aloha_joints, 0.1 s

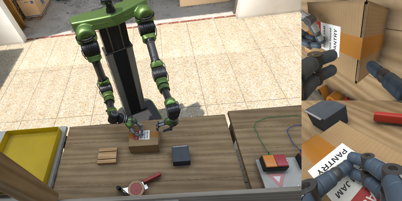R joints 7 4 99 62 -79 42, 640 -135 916, 79 30 -53, 35 -94 -1, 0, tips 0 -6 145, 12 3 146, -12 1 145. L joints -12 53 43 0 -97 -103, 698 3 958, -28 -58 -76, 32 69 -65, 39, tips 0 29 146, 12 -28 147, -12 -28 146. Torso joints 624. Base. Camera 1485 -276 2273, -62 19 -76, 42 90 -12
[-0.205, 0.931, 0.758, 0.003, -1.688, -1.804, 0.31, 0.000, 0.029, 0.146, 0.012, -0.028, 0.147, -0.012, -0.028, 0.146, 0.115, 0.076, 1.721, 1.090, -1.380, 0.728, 0.00, 0.000, -0.006, 0.145, 0.012, 0.003, 0.146, -0.012, 0.001, 0.145, 0.624, 0.000, 0.000, 0.000]

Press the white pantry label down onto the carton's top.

[-0.205, 0.934, 0.752, 0.003, -1.686, -1.804, 0.31, 0.000, 0.029, 0.145, 0.012, -0.028, 0.146, -0.012, -0.028, 0.146, 0.120, 0.074, 1.716, 1.084, -1.384, 0.728, 0.00, 0.000, -0.004, 0.144, 0.012, 0.002, 0.146, -0.012, 0.002, 0.146, 0.624, 0.000, 0.000, 0.001]
